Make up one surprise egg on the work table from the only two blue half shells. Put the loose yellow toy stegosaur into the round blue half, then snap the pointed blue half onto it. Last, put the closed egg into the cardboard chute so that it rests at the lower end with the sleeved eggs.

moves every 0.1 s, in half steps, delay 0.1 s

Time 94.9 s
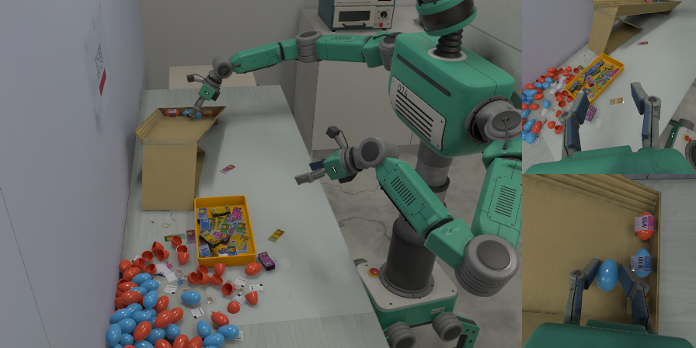C534 R434734711447584488502516599030e546669725 L530688538430556544554500584066e614682447

hold
R503496499
R503496499500500500517
hold
hold
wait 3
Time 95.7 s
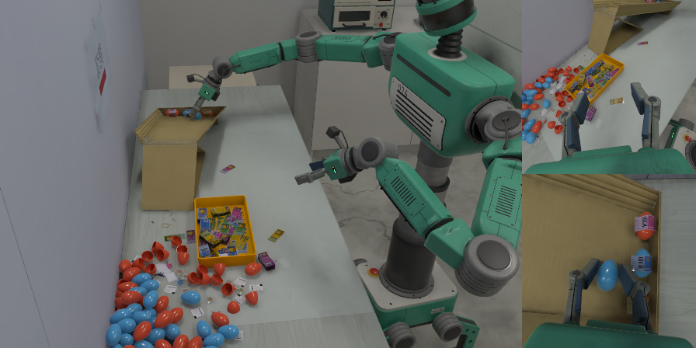C534 R434734711447584488502516599042e546669725 L530688538430556544554500584066e614682447

hold
hold
R505486498
R507470499
R506458500
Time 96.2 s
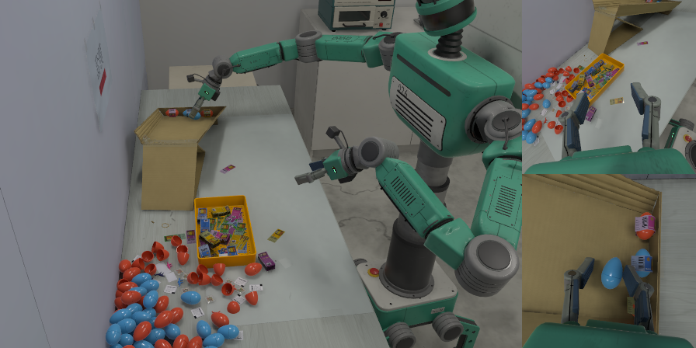C534 R434734711447584488502516599047e546669725 L530688538430556544554500584066e614682447

R508452501
R513440499500500500516
R521422502e517478522
R535408504501498503532e529474534
R550402505504494506500e543468543
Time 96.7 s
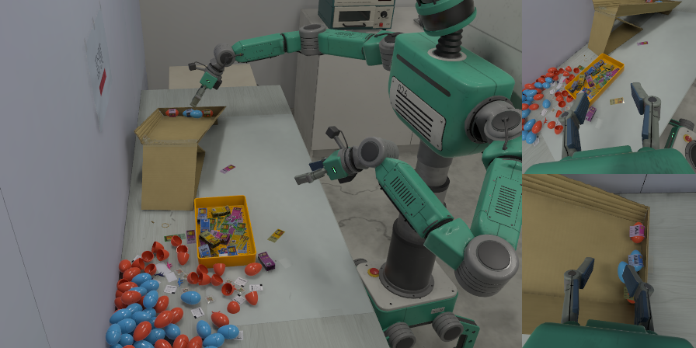C534 R437720711446584488502516599047e550664730 L530688538430556544554500584066e614683447

R562406506505490513534e565470552
R571422507509484521500
R574436509511480526500
R574444509511478526500
R564452507510480523500
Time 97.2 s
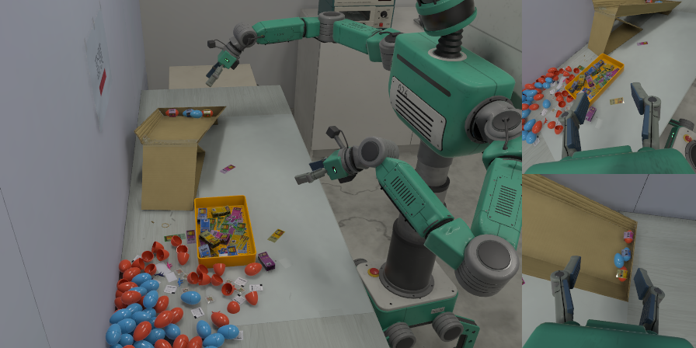C534 R451700713438577488492509599082e569655745 L530688538430556544554500584067e614682447

R550464503508484518500
R534478501504490510500
R516488498
R503494497499498502500
R501496498
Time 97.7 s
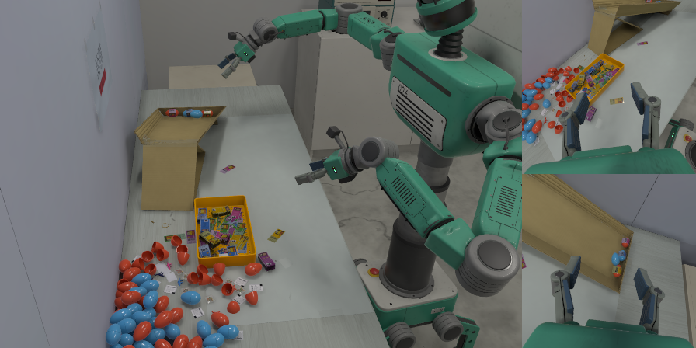C534 R464691715428567484478500598082e583650751 L530688538430556544554500584066e614682447

hold
hold
B503499496
B512497483
B524494465
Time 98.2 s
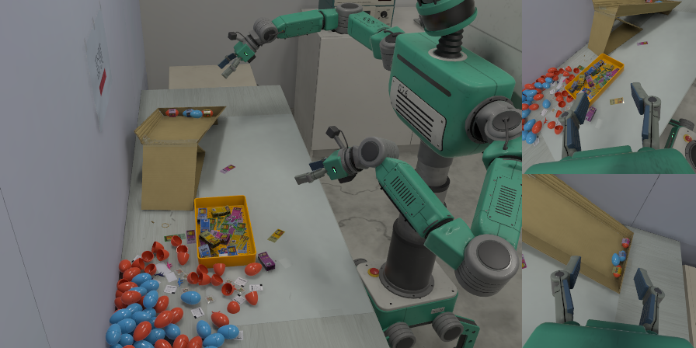C534 R464691715428567484478500598082e584650751 L530688538430556545554500584066e613682447

B535490450
B543488440
B545487436
B543489438
B536491448
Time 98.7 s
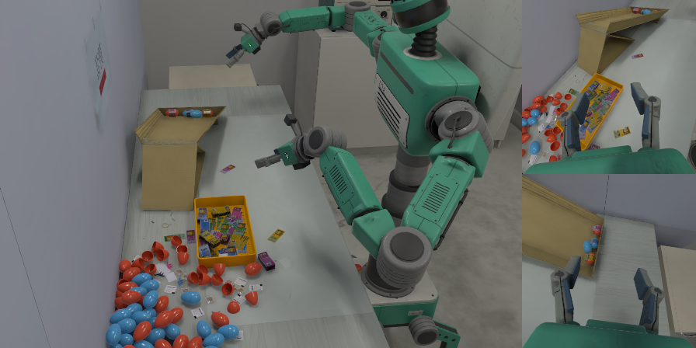C534 R469691745426567497496500600082e594650759 L502688559439556557568500573066e568682454

B525494463
B512497481
hold
hold
hold
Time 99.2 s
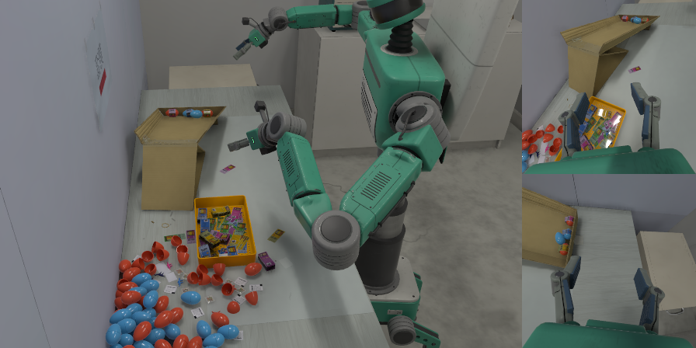C534 R476691764426567505508501600082e601650762 L487688575446556563576501565067e541682462

hold
hold
hold
hold
hold
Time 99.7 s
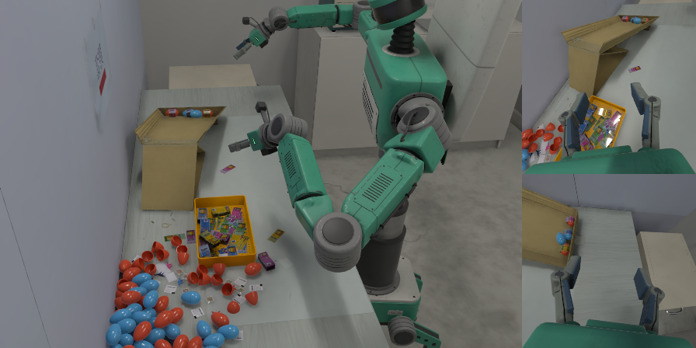C534 R476691763426567505508500600082e601650762 L487688574446556563576500565066e541682463

hold
L490504483494508500500
L475510466485516500500
L457516448475524498500
L446522432468530498500e496460488
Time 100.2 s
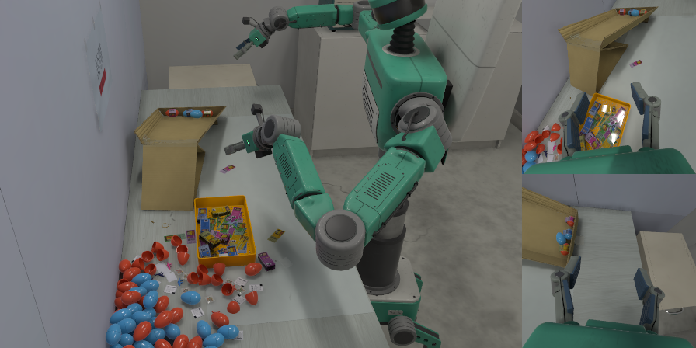C534 R476691763426567505508500600082e601650762 L484690570451561562581505559066e542679461

L435530422465538496500e490470498
L429538415460544497500e478478511
L431548416459548494500e467482523
L436558420461550495500e460492535
L441570428464552494500e456502545
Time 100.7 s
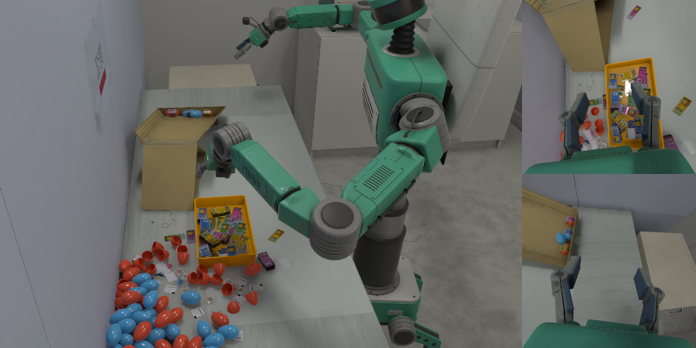C534 R476691763426567506508500600082e601650762 L465701549476582552597515521066e538672461

L447582433467552491500
L454584442471548491500
L460580449473544491500
L467568459477538493500
L473556465481532494500
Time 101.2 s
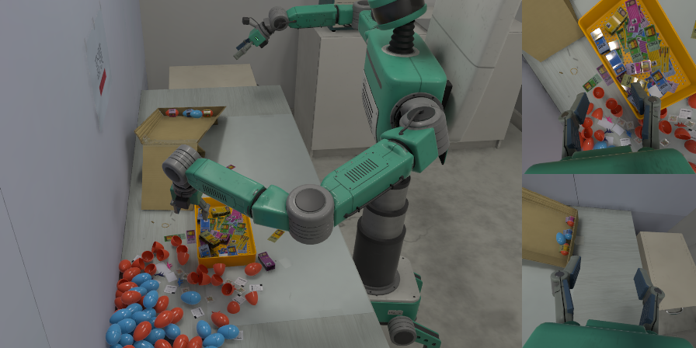C534 R476691763426567506508500600082e601650762 L452722534503594534596506474066e527672473

L481544473484524496500
L487532479488518497500
L495516487
hold
L501498498499500502500
